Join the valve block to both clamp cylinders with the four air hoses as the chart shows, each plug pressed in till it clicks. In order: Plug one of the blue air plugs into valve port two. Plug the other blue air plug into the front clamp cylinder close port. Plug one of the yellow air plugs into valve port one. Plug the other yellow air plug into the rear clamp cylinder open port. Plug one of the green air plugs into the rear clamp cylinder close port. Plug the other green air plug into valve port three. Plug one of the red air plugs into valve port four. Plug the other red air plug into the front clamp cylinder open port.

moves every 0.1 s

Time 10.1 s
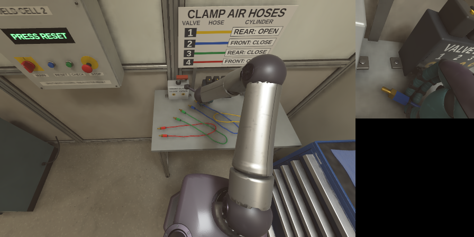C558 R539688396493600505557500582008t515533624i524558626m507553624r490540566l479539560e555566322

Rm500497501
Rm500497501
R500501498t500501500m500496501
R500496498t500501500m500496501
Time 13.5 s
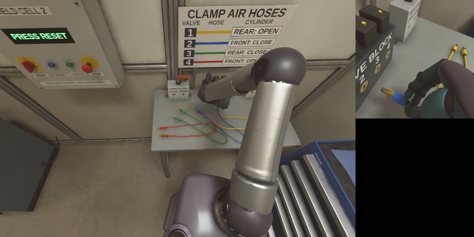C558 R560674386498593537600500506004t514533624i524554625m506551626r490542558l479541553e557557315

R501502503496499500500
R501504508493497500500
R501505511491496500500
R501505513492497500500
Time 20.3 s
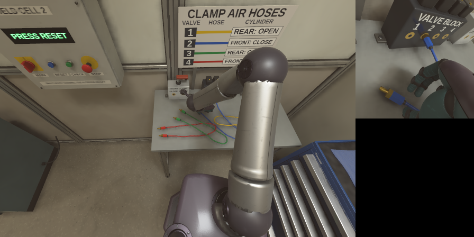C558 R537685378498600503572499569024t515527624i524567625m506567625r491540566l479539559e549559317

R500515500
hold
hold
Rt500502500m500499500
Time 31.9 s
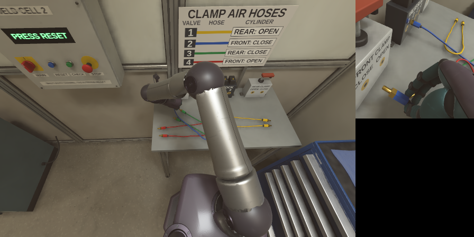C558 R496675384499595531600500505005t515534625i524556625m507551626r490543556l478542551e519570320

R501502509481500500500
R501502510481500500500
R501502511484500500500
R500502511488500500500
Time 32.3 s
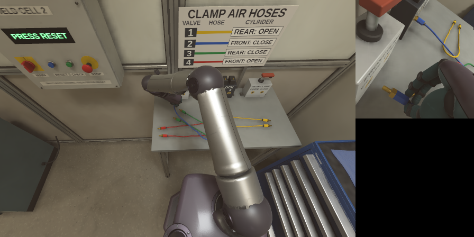C558 R496677387499599511600500505005t515534625i524556625m507551626r490543556l478542551e521577324

R500501508493500500500
hold
R501499501
hold
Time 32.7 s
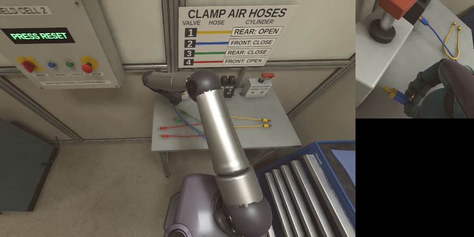C558 R496677389499600504600500505005t515534625i524556625m507551626r490543556l478542551e521581326

hold
hold
R501499502
R501499505
R501499507
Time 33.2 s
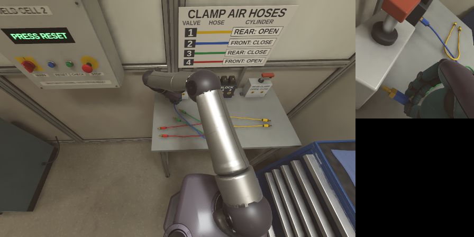C558 R496677390499600504600500505005t515534625i524556625m507551626r490543556l478542551e520582326

R500499507
R500499507
R500499507
R500498507
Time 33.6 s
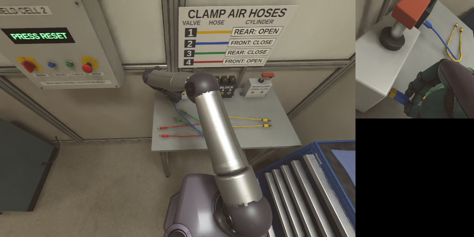C558 R496677393499600504600500505005t515534625i524556625m507551626r490543556l478542551e520584327

R500499507
R500498510500500500500
R499497513t502515495i499493498m499492496
R499497515t502517495
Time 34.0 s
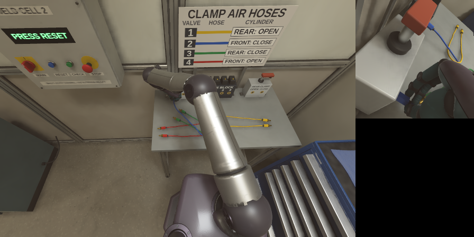C558 R495677395500600503600500505005t514534625i524556626m506551626r490543556l478542551e519587328

R498497516t502519494i498492497m499491495
R499497518501500500500t503521493i498491497m499490495
R499497518
R499498515
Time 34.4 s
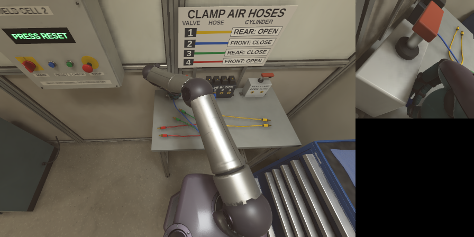C558 R495677399500600502600499505005t507534624i524555626m506551626r490543556l478542551e517591330

R499498512i498491496
R500498505
R500498501
R501498496
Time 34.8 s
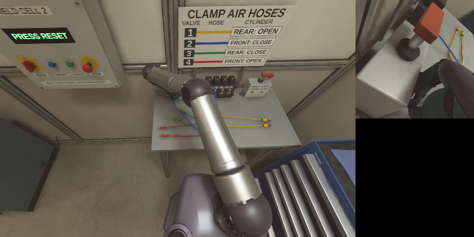C558 R495677399501600503600499505004t507534624i524555625m506551626r490543556l478542551e517592330

R501499493
R501499493
hold
Rt509519494i498492497m499490495
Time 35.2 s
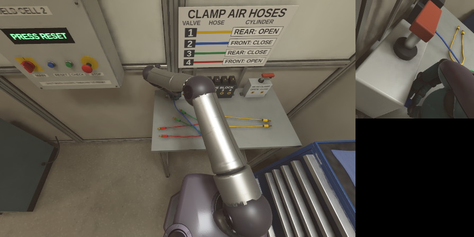C558 R495677397500600504600500505004t509534625i524554625m506551626r490543556l478542551e518589328

Rt508520493
Rt508521493i498491497m499489494
Rt507521493
R500499498t507518494i499493497m498491495r500500501l500500501
R500499499t505508497i499501499m499499497r500498503l500500503
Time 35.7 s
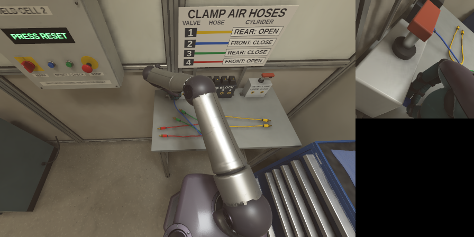C558 R495677397500600504600500505004t510534625i524554625m507552626r490542556l478542551e519588328

Rt505497499i500509500m499510499r500498506l501498506
R500498500t505493500i500511500m500514499r500498509l501498505
R501492499t504491501i500510500m499514500l500499503e497496497
R501481496t502492501i500505500m499507500l500500502
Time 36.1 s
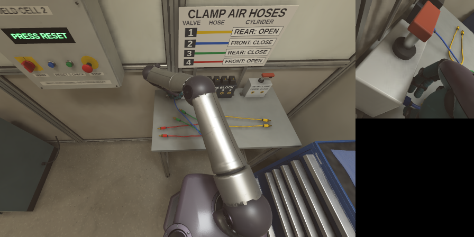C558 R495676397500600504600500505023t515528624i524566625m507566625r490540565l478540557e518588328

R507469490501503501500t500497500
R518460483503507501500t499500500l500500502
R537463479506514502500t500501500
R556475476509522504500t500501500
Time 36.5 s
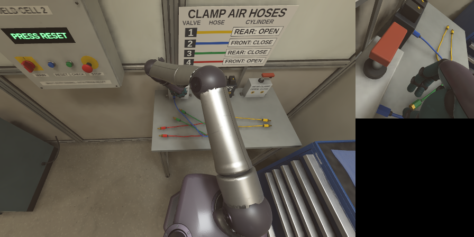C558 R502664393499600508600502496025t515527624i524567625m506567625r490540566l478540559e523577325

R570487476511528505500l501499501
R578495475512531506500e544461483
R580498475513532505500
R580500475512532505500
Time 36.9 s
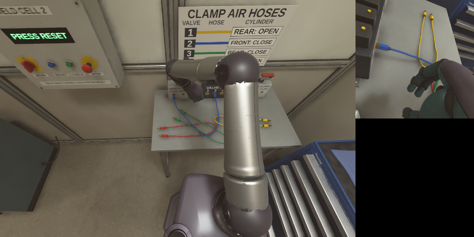C558 R526663386498597523593511464025t515527624i524567625m506567625r490540566l479539559e537563320

R580501475511533505500
R580503476510532505500
R580505476509532504500
R579507476508532504500
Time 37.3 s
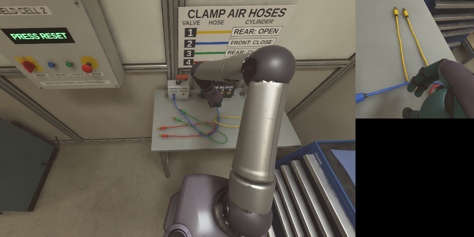C558 R552664380503594534573521435025t515527624i524567625m506567625r490540566l479539559e550556314

R579508476507531504500e532492488
R579509477507531504500
R578510477506531504500
R578511477505531504500
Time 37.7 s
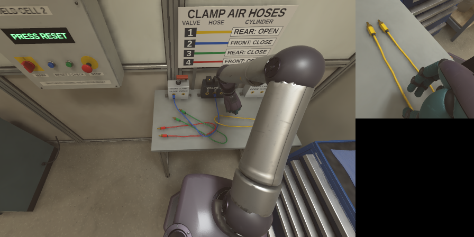C558 R578667374511592538545530416025t515527624i524567625m506567625r490540566l479539559e561554311

R578512478505531504500
R578513478504530504500e547512493
R576513479504529504500e553516491
R572512480503527504500e556519488
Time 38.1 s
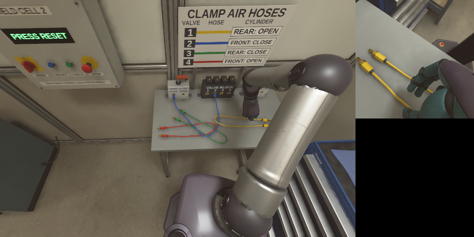C558 R603671367520591537514535407025t515527624i524567625m506567625r490540566l479539559e575557309

R562511482503523504500e551520487
R548508486502518503500e540517489
R531505490501513502500e526512493
R516503494
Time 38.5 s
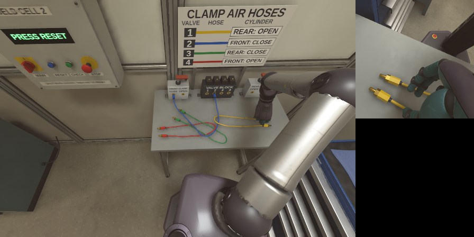C558 R618674363524591534494537407025t515527624i524567625m506567625r490540566l479539559e589562305

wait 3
R500499500
hold
hold
R502501501497500502500
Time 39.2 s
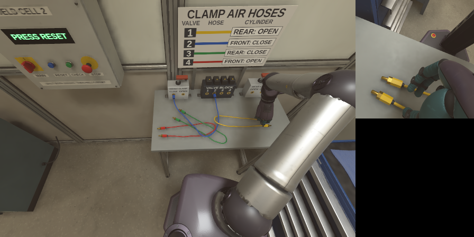C558 R619675363524591534492537407025t515527624i524567625m506567625r490540566l479539559e590563305

R505504503493500505500
R508507507488500508500e517536515
R511510509483499511500e520550521
R513512510481499512500
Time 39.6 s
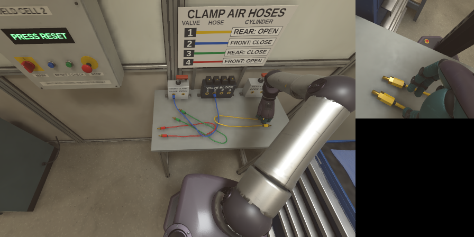C558 R621677365518596523490525404025t515527624i524567625m506567625r490540566l479539559e595572309

R513514510480500513500
R510518509483500511500
R508522506487500509500
R504524503492500505500
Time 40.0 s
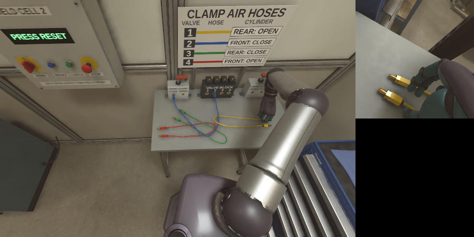C558 R624681367506600505489506401025t515527624i524567625m506567625r490540566l479539559e596592318

R502522501
R500516500
R500508499
hold
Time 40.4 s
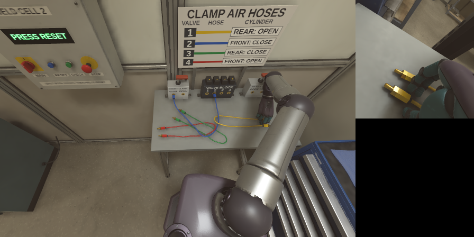C558 R625688368503600500488500401025t515527624i524567625m506567625r490540566l479539559e596600320

hold
Rt500505500i500496500m500496500
R500500498
Rt500505500i500496500m500496500
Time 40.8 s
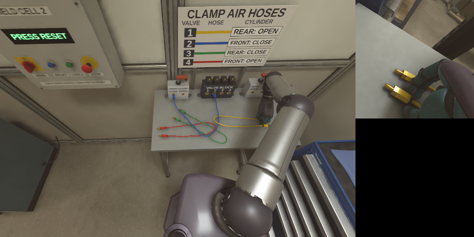C558 R625688368503600500488501401018t515530625i524563625m506563625r490540566l479539559e596600320

R499501499t500505500i500496500m500496500
Rt500505500i500496500m500496500
Rt500505500i500495500m500496500
Rt500506499i500495500m500496500
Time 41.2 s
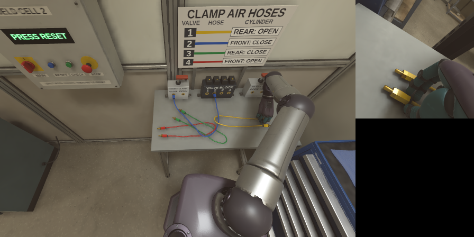C558 R625688368503600500488501401012t515533625i524560626m506559625r490540566l479539559e596600321

Rt500502499i500501500m500496500
Rm500495500
Rm500495500
Rm500495500
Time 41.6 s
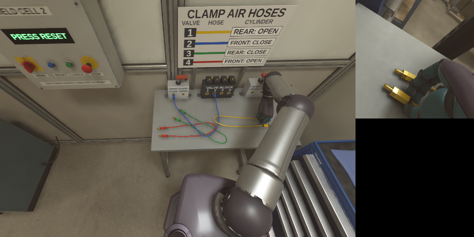C558 R625688368503600500488501401009t515533624i524560625m506553625r490540566l479539559e596600321

R500499499m500495500
R499493499500500499500t500501500m500495500
R499485499499500496500t500501500m500495500
R498470499499500492500t500506498i499497499m500498498
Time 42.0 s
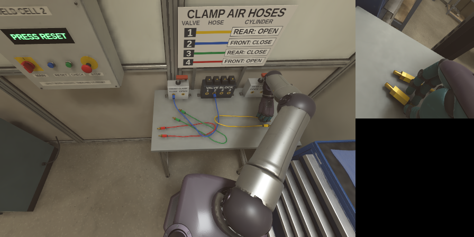C558 R625686367505600500488500401008t515532625i524561625m506550626r490540566l479539559e596599320

R496457499499499488500t501513496i499493498m499495496r500501498l500500498
R489447501500494485500t501515496i499493498m499495496r500500497
R479444502502488485500t501509498i500497499m500496498l501500497
R467452504505480488500r500500497e470437487
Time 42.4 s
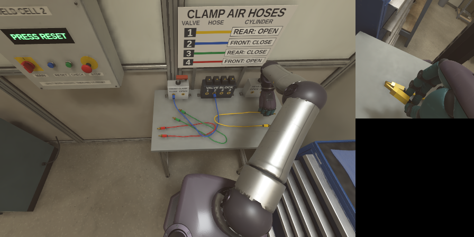C558 R622672368519598501494502400005t514534624i524558625m506551626r490540563l479539557e591584319

R457463504507473492500t501510497i499497499m500495497r500500497l501501498
R451473505508469495500t501512497i499496499m499494497l500500498
R449478506508466497500t501513496i499495499m499493497r500500497l500500498
R448482507508465498500t502515495i499494498m499492496l500500498
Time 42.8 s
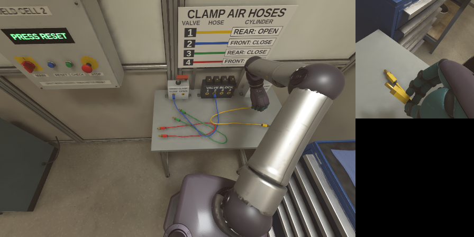C558 R608661371524596516526510404005t515535624i523558625m506552626r490540560l479539555e582565313

R447486507506465498500t502517494i499493497m499491495r500501497l500501498
R447492507504465498500t502518494i499492498m499490495l500501498
R446497508502465498500r500501498l500501498
R447502509501465498500i499493498
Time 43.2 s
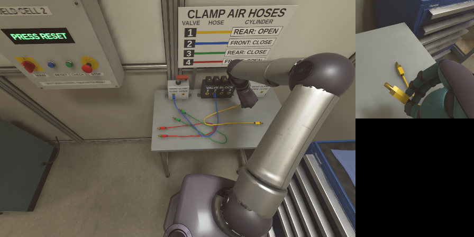C558 R589658374515594530565513426004t515535625i524557625m507551626r490541557l478541552e574556308

R447505509499464497500t502519493i498492497m498489495r499501499l500501499
R447509509498464497500
R446512510497465496500r499501499
R446515510496465496500t502517494i499494497m501491495r500502499
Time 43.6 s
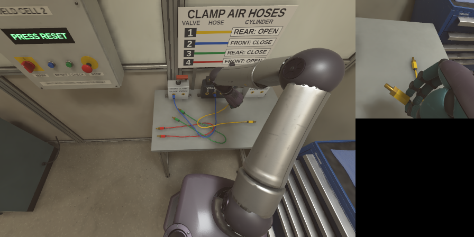C558 R571661378506594533590509457004t514535624i523557625m504550626r490542556l478542551e568554308

R446518510495465496500t502511497i500496499m502494497r500501500
R448519510494467495500t502509497i500498499r500500502l501499502
R452519509494469495500r500499503l501499503
R461516507495475496500
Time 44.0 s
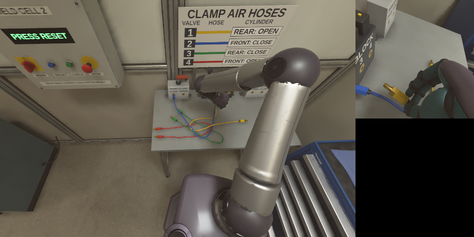C558 R554667381501596527600502492005t515534625i524557625m507551626r490542559l479541553e562556313

R471513505496481497500m499494497r500499502l500499502
R483508502
R492503501499494500500r500500501
R498500500500498500500r500500501
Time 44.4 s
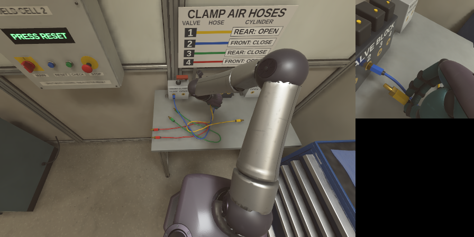C558 R549670382499597524600500505005t515534625i524557625m507551626r490541560l478540555e559558315

hold
hold
hold
R501503503496498500500
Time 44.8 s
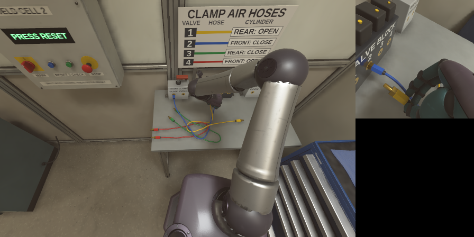C558 R548670382499597524600500505005t515534625i524557625m507551626r490541561l478540555e559558316

R501508509492496500500
R501513517488494499500
R500516522486493499500
R500515524487494499500
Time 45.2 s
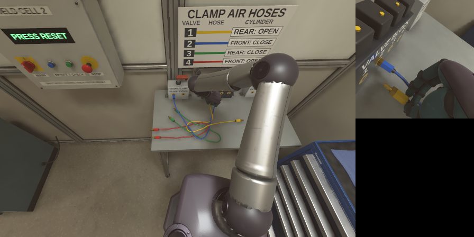C558 R548674386499599513599499511005t515534625i524557625m507551626r490541561l478540555e560564320

R500511523491495499500
R500506516495497500500
hold
hold
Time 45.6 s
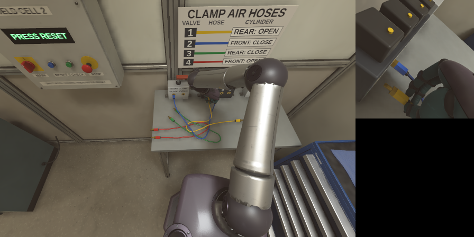C558 R548677392499600505599500515005t515534625i524557625m507551626r490541561l478540555e559570324

hold
hold
R501499502501500500500
R501499504502499500500
R500499506
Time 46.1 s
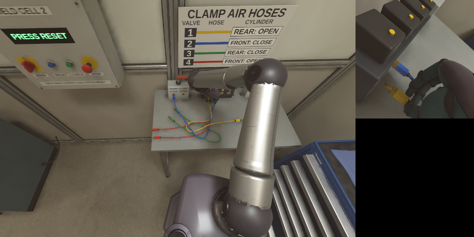C558 R548677393499600505599500516005t515534625i524557625m507551626r490541561l478540555e559571324

R500499506
R500499506
R500499506
R500499507
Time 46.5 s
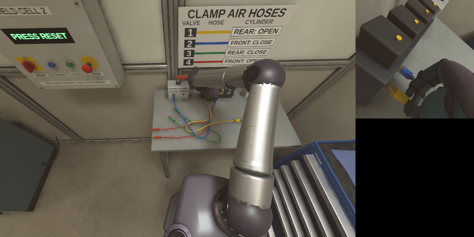C558 R548677395499600506599500516005t515534625i524557625m507551626r490541561l478540555e559572325

R500499508
R499498510
R499497513t500511497i500497499m499494497
R498497515t501512497m499493497
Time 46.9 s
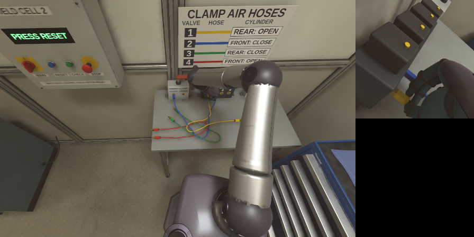C558 R548677398499600506599500516005t515534625i523557625m507550626r490541561l478540555e558574327

R498497516t501510498i500497500m499494498
R498497517t502511497m499495497
R498498516
R498498514m500495497
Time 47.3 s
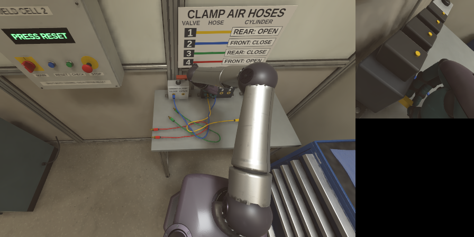C558 R547676402500600505599500516005t508533624i524556625m506550626r490541561l478540555e557576329

hold
R498498505
R499498501
R499499497
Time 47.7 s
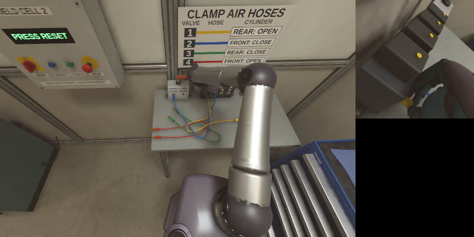C558 R547677402500600505599500516005t508533624i524556625m506550626r490541561l478540555e557576329

R500499494
R500499494
hold
hold
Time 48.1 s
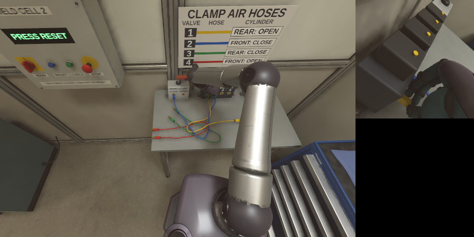C558 R548676400499600506599500516004t511534624i524556625m507551626r490541561l478540555e558575327

R500500497
hold
hold
hold
R500500499t503508498i499498499m499496498r500500501l501500501
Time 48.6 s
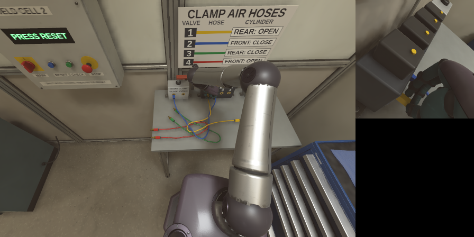C558 R548676400499600506599500516003t512535624i524556625m507550626r490541561l478540555e558574327

R500500500t503502499i499503500m500504499r500500502l501500502
R500499500t503495500i500508500m501513500r500499504l501499503
R501497500t503492500i500509500m501515500r500499505
R501487498t502491500i500508500m499512500r500499503l500500502
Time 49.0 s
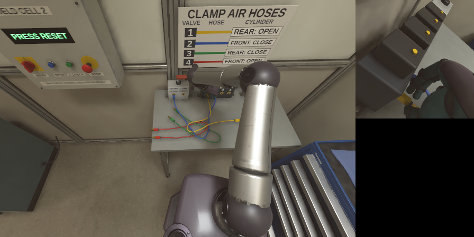C558 R547676400499600506599500516016t515531624i524563625m508561626r490540565l479539558e558575327

R502476493t501495500i500504500l500500502
R506465484503507501500i500501500
R512461477506514502500
R518469471510524504500t500501500
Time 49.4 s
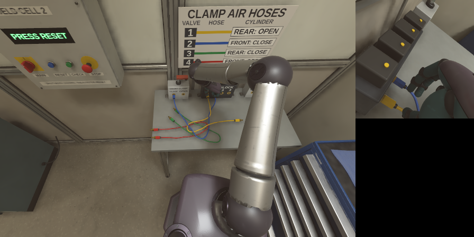C558 R549666396499599510600501507025t515526624i524566625m506567625r490540566l479539560e559568322

R522480469512530505500e508475479
R523491469513534506500e507480483
R525497469514535506500
R525501469513536506500
